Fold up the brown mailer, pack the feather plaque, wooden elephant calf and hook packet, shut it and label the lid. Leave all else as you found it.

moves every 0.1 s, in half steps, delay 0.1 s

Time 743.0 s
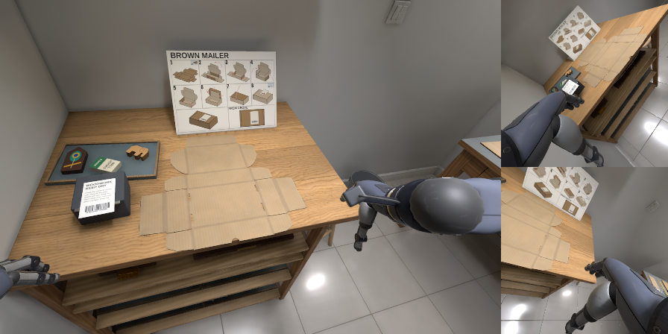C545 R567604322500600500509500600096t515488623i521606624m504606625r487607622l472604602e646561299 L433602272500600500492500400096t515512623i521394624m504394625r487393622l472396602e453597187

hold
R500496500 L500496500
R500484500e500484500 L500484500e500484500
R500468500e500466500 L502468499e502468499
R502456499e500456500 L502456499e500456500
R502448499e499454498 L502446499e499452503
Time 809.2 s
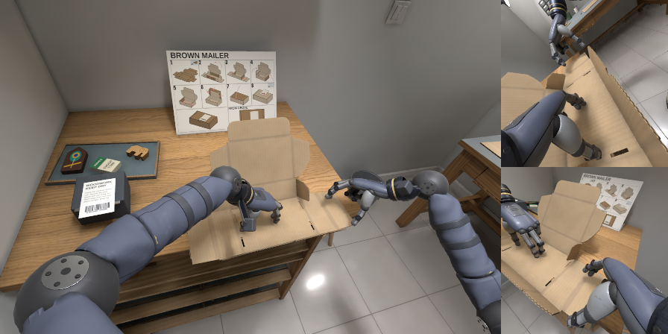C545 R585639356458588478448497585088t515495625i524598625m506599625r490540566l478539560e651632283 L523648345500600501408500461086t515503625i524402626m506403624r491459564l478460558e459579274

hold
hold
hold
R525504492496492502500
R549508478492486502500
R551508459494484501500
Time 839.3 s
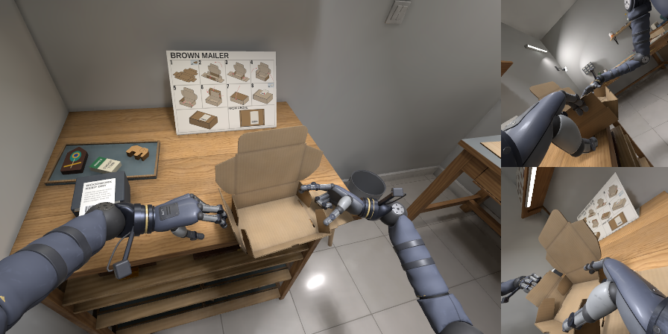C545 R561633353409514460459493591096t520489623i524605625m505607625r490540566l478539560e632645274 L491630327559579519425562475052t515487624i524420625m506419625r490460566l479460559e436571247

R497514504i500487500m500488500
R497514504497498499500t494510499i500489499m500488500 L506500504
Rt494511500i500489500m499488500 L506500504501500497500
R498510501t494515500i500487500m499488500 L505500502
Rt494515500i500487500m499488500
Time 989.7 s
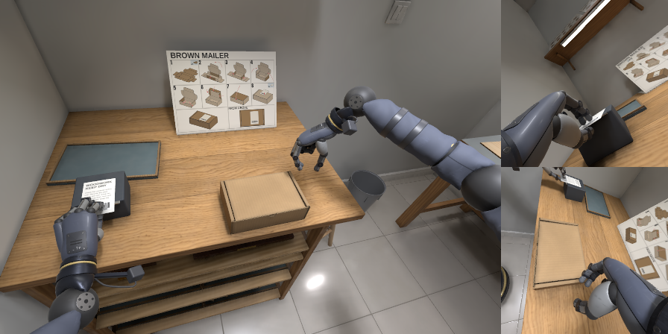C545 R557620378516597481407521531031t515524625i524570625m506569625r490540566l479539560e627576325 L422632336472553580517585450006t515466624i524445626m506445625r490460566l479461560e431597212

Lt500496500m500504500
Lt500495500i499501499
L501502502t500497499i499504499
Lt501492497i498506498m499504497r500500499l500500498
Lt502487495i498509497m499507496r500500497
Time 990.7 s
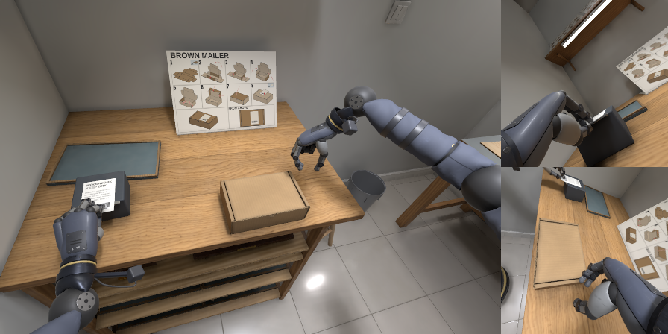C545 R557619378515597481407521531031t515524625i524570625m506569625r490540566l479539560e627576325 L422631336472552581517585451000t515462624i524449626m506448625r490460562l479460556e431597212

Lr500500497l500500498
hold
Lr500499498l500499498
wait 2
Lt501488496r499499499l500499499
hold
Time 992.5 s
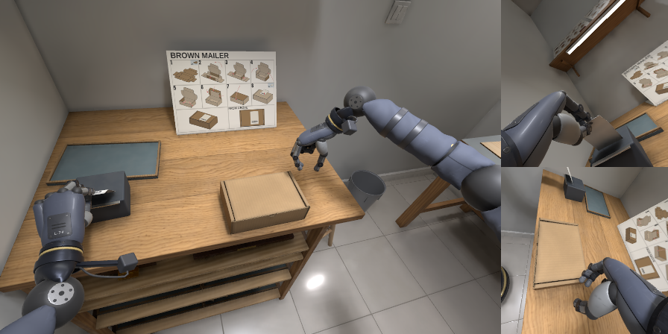C545 R557620378516597481407521531031t515524625i524570625m506569625r490540566l479539560e627576325 L426609333472553580517585450000t515461623i524450625m506450625r490458556l478458551e428586205

L553482507
L582492517e502516530
L605498522e505526547
L615500526500502500500
L620502526
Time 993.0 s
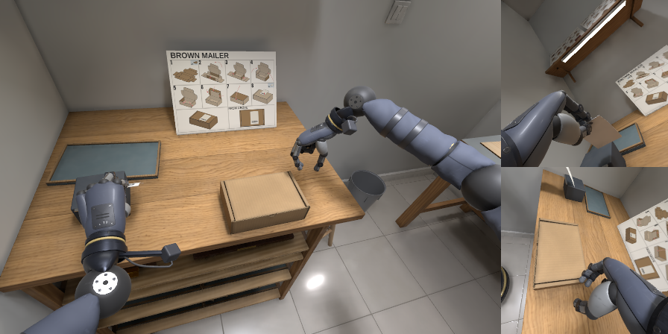C545 R557620378516597481407521531031t515524625i524570625m506569625r490540566l479539560e627576325 L449607337473553580517585450000t515461623i524450625m506450625r490458556l478458551e429592215

L620502526500502500500
L620502526e531548581
L619500524500502500500e537544584
L619500524e550548587
L620502526500502500500e559548589
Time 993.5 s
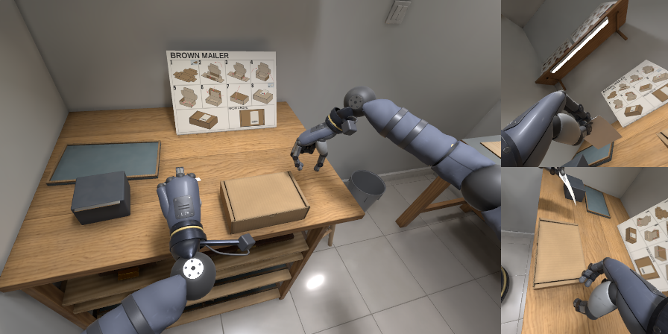C545 R557620378516597481407521531031t515524625i524570625m506569625r490540566l479539560e627576325 L478607344474553581517585450000t515461623i524450625m506450625r490458556l478458551e436603233

L618500527e567544587
L618500527500502500500e576538583
L620500526e584532579
L619500524500502500500e591528576
L619502524e594522569
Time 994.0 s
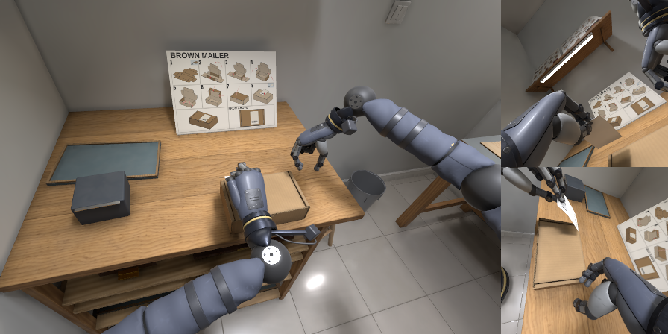C545 R557620378516597481407521531031t515524625i524570625m506569625r490540566l479539560e627576325 L515607352475553581516585449000t515461623i524451625m506450625r490458556l478458551e461616261

L620500526e598514563
L592500519500502500500
L542500508
L506500499
hold
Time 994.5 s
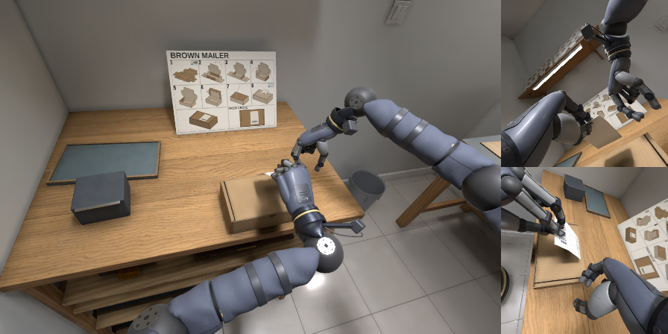C545 R558620378515597481407521531031t515524625i524570625m506569625r490540566l479539560e627576325 L534607356476553581515585449000t515461623i524451625m506450625r490458556l478458551e477618270

Lt500490497m500506496r500499500
hold
L501504502
L495518509501498497500
R495500498 L491532513502498495500
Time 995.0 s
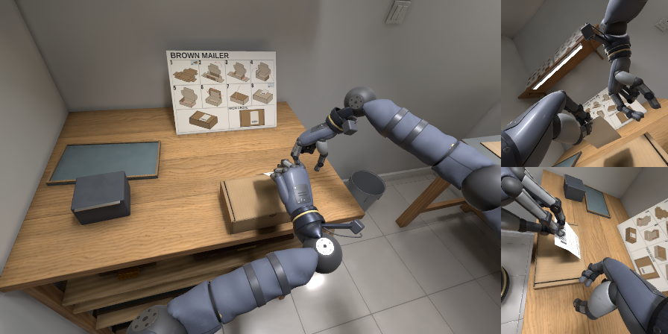C545 R557620378515597481407521531031t515524625i524570625m506569625r490540566l479539560e627576325 L533609357476553581516585449000t514461624i524451625m507449625r490457556l478458551e477619270

R471504492 L495536509502498495500
R448508485 L499532503
R439508481 L501530493e499508494
R437508480 L504528485
R437508482 L505526482
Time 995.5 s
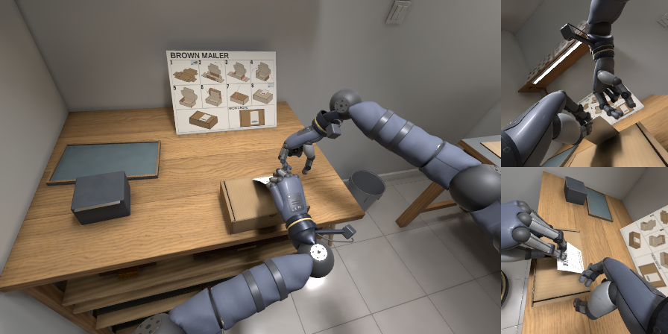C545 R545621374516597480407521531031t515524625i524570625m506569625r490540566l479539560e619577325 L533618357476553581519585450000t514461624i524451625m507449625r490457556l478458551e478622267

R445510483 L505526482
R457514485 L505528482
R471520490 L505528484
R481526494 L505530487
R488530495 L502528490
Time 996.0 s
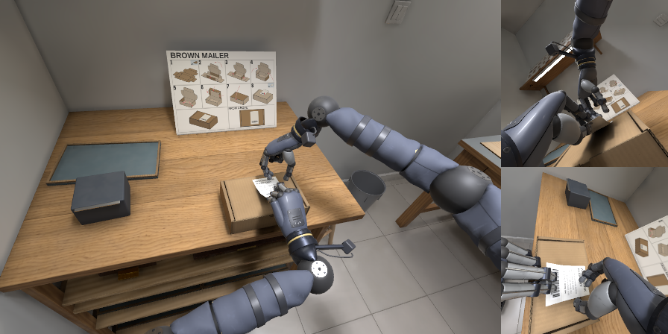C545 R534625371516597481407521531031t515524625i524570625m506569625r490540566l479539560e612579325 L534625353476553581519585450000t514461624i524451625m507449625r490457556l478458551e478625264

R496524497 L502518495
R500516500
R500514500e504502498
R500514500e502500499
R502512499m501502501
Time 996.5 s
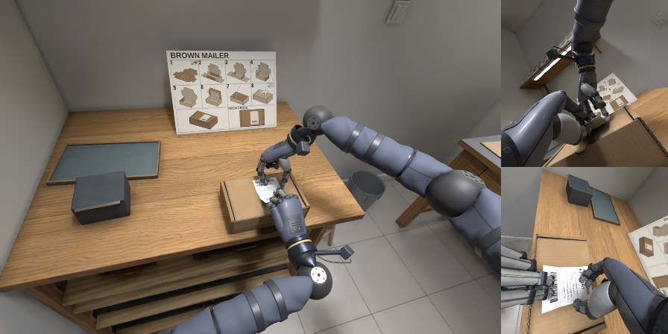C545 R533631370515597481407520531030t515524625i524570625m506567624r490540566l479539560e610581325 L535628352476553581519585450000t514461624i524451625m507450625r490457556l478458551e478627263

hold
Rm501504502
Rm500505502
Lt501492497i498505498m499504498
Rm500506503 L500498500t500497499i499502499m500501499
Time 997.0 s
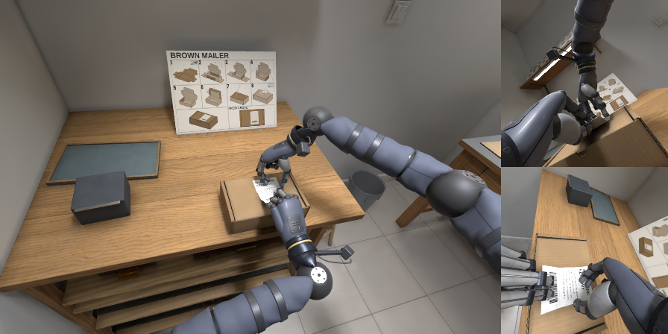C545 R533631370515597481407520531030t515523625i524569625m506567624r490540566l479539560e611581325 L535628352476553581519585450000t514461624i524451625m507450624r490457556l478458551e478627263

R502512499m500507503 L500496500t500501500i500499500m500499500
Ri499501501 Lt500502500i500498500m500498500
R504512498497500499500m501508503 L499498498t500504500i500497500m500497500
Rm501509504 L499496498t500504500i500496500m500495500e497494504
L502496499t500513500i500484501m500486500r500502503l501501504e498494505
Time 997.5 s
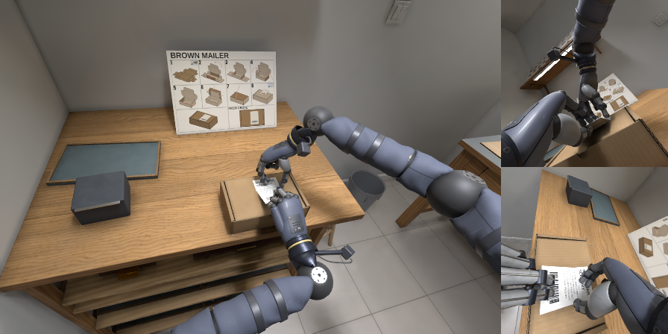C545 R533631370514597481407520531030t515523625i523569626m506567624r490540566l479539560e611581325 L535628351476553581519585450003t515465624i524448625m506447625r490457556l478458551e478627263

Rm501510504 L501496497t500518500i500483501m500484501r500503504l500501503
Ri500502500 L502496495t501518499i500486500m500487501r500502506l501502506
Rm500511504 L505496487t500514498l500501503
Rm500512504 L508496476499502503500t500509499l500500503
Ri501502500m500513504 L509496469r500500502l500500502
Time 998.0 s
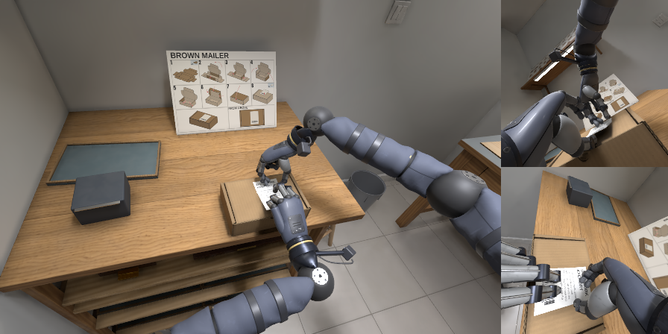C545 R533631370514597481407520531029t515523625i523569625m507567624r490540566l479539560e611581325 L535626349476552582517585451041t516485623i524430626m506429626r490460563l478460557e478627263

Ri501502500 L511496468498502501500t499503500r500500502
Rm499514504 L508496471496502502500t499498501r500500502
Rm499514504 L505498478497502504500t499495501r500500502l501500501
Ri500499500 L503502487t500491501
Rm500514504
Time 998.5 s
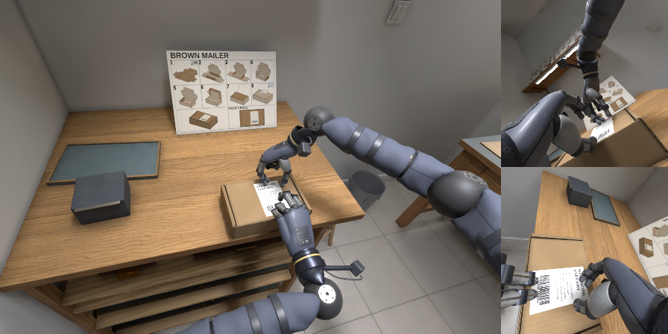C545 R533631369514597481407520531031t515523625i524571625m506568624r490540566l479539560e611581325 L537625342476553582515585449038t515483624i524429626m506429626r490460566l479461559e477628260

Rm500515504 Lt500495500l500500501
hold
Rm500516504
hold
L498502505
Rm500516505 L497502508
hold
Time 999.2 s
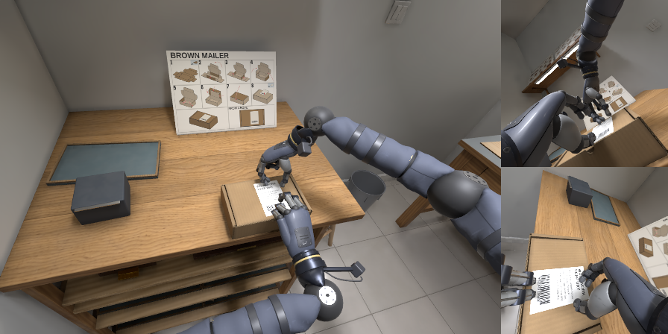C545 R533631369514597481407520531031t515523625i524570625m506569625r490540566l479539560e611581325 L537625342476553581515585449034t515478624i524429626m506429626r490460566l479461560e477628260

Rm500517505
hold
hold
R500502504m500517504 L482490482500498500500e482494495
R502490499m500518504 L466478463e463492485
R505488473 L455474462e455490477
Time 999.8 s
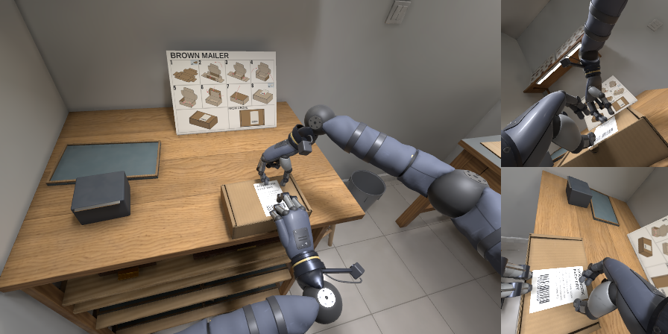C545 R533629370515597481407520531034t515523625i524570625m506575627r490540566l479539560e611581325 L535624339475553581515585449034t515478624i524429626m506429626r490460566l479461560e475628260

R509488446499498498500m500507501 L445472469500498500500e450486476
R516496441m500499500 L427466474e432474467
R515506450m500488498 L408462476e414462453
R509516469m500486497 L397460477e409452442
R504520485m500489497 L395460476e410444435
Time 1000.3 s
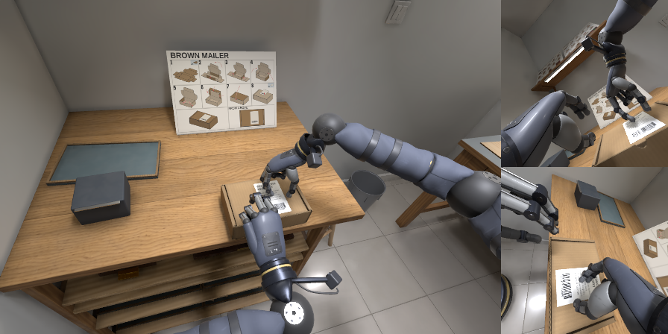C545 R537629357515597481407521531034t515523625i524570625m506575627r490540566l479539560e623581325 L512613331475553581515585449034t515478624i524429626m506429626r490460566l479461560e453619247

R501518493 L395460476e415436428
R501516497 L404462476e427436424
R502514499m500500501 L442476486
R504510500 L483494497
R505498502m501502502
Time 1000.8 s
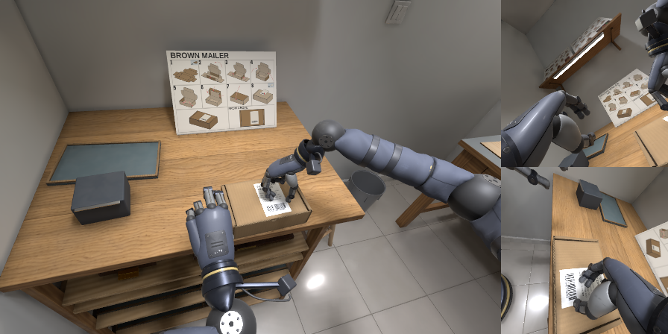C545 R536631356515597481407520531030t515523625i524570625m506568624r490540566l479539560e623582325 L492606325475553581516585450034t515478624i524429626m506429626r490460566l479461560e438606233

R506486499m501503502 L502502504
R506482486
R507482470m500501500
R511494463
R513506463m499499500
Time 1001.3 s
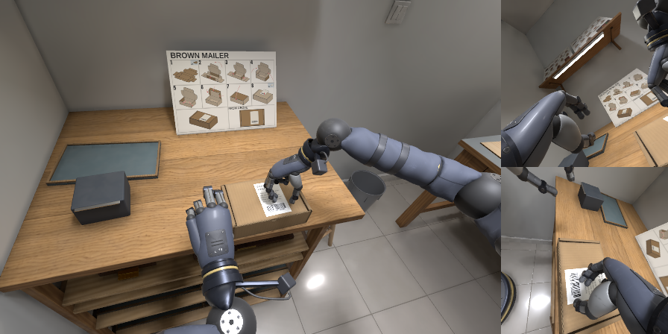C545 R538628352515597481407521530032t515523625i524570625m507571626r490540566l479539560e626581325 L492606326475553581516585450034t515478624i524429626m506429626r490460566l479461560e438606233

R509516473
R505520487
R500518496
R499516498
Rm501502500
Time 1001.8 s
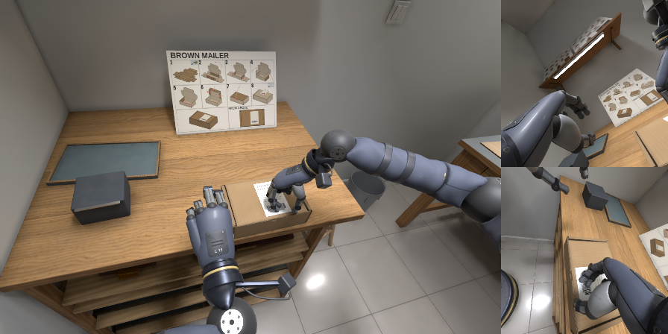C545 R539631347515597481407520531030t515523625i524570625m506568625r490540566l479539560e630583324 L492606326475553581516585450034t515478624i524429626m506429626r490460566l479461560e438606233

R504512498
Rm501504502
Rm500505502
hold
Rm500506503
L500500500
Ri499500500m501507503
Rm501508503 L500500500
hold
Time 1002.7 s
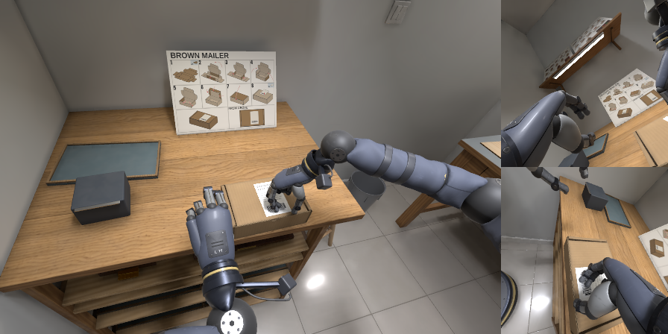C545 R539631347514597481407520531030t515523625i523570625m506568624r490540566l479539560e630584324 L493606326475553581516585450034t515478624i524429626m506429626r490460566l479461560e438607233

Rm500509504
hold
R502496499t500492500i500509501m500519503 Lt500508500i500491500m500492500
R504470498t500485500i501516501m500529502 Lt500514500i500485500m500485500
R505446502i501514500m500529500e506466504
R513436503m500507498
R521444503500500500500m500493499
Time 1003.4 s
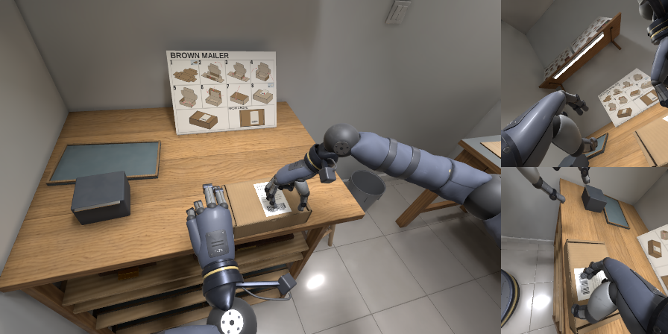C545 R540625347515597481407521530062t515511625i524584626m506594627r490540566l479539560e631580324 L492606326475553581516585449058t515489624i524416626m507416626r490460566l479461560e438607233

R531460505m500490500
R550468511m500494500
R578466517m500497500
R595464520
R601464519
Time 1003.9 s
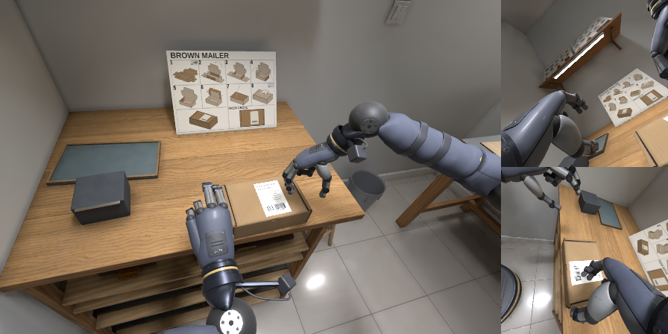C545 R552613350515597481407521531063t515508625i524586626m506586625r490540566l479539560e640575322 L492606326475553581516585450062t515492624i524415626m507414625r490460566l479461560e438607233

R599464520e566484472
R597464521e560480473
R575474517
R535488507
hold
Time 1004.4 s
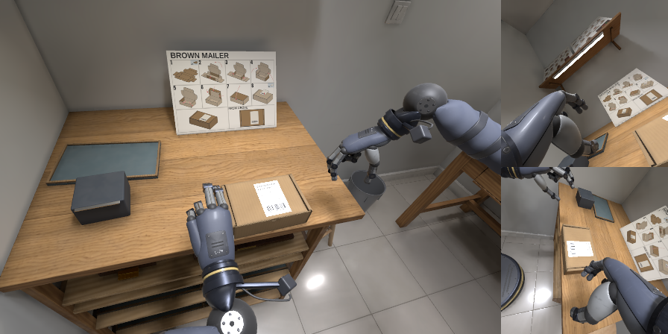C545 R578604355515597481407520531062t515508625i524586626m506586626r490540566l479539560e657572315 L493606326475553581516585449062t515492624i524415626m507414625r490460566l479461560e438607233

R497500499
hold
hold
L502500499
L501500497
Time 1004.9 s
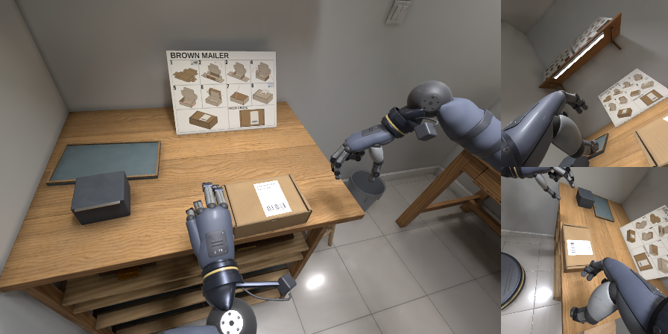C545 R579604356515597481407521530062t515508625i524586626m506586626r490540566l479539560e657571315 L492606326475553581516585450062t515492624i524415626m507414625r490460566l479461560e438607233

hold
hold
hold
hold
hold
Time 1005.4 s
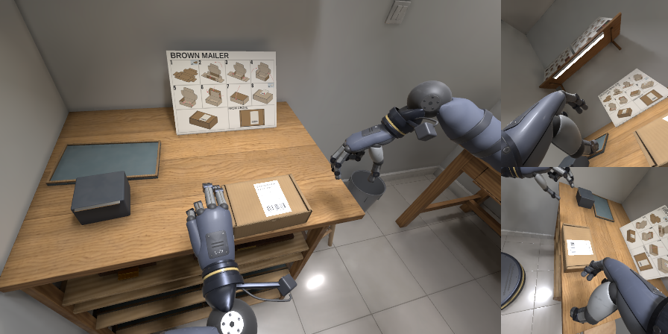C545 R579604356515597481407521530062t515508625i524586626m506586626r490540566l479539560e657571315 L493606325475553581516585450062t515492624i524415626m507414625r490460566l479461560e438607233

hold
hold
hold
hold
hold
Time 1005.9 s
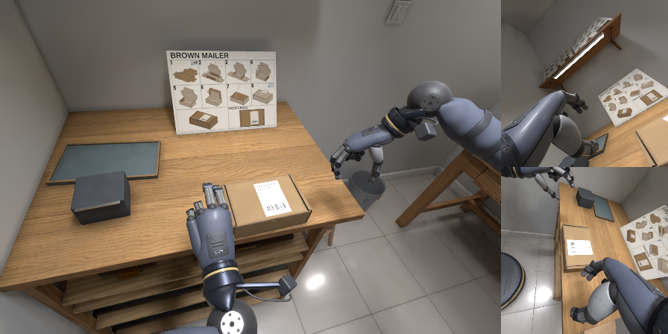C545 R579604356515597481407521530062t515508625i524586626m506586626r490540566l479539560e657571315 L493606325475553581516585450062t515492624i524415626m507414625r490460566l479461560e438607233

done
